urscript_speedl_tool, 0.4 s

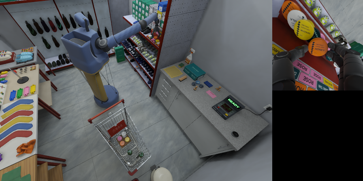R 368 975 1957, 9 99 13, -95 4 32, 59, tips 0 -41 176, 15 41 178, -15 40 178. Base. Camera 2178, 1 80 60, 100 -2 0

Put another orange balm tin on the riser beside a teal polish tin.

speedl(in_tool([0.003, -0.001, 0.039, 0.00, 0.00, 0.02]), a=5)
rq_move(180)
set_thumb([0.000, 0.000, 0.000])
set_index([0.000, 0.000, 0.000])
set_middle([0.000, 0.000, 0.000])
set_base([0.000, 0.000, 0.000])
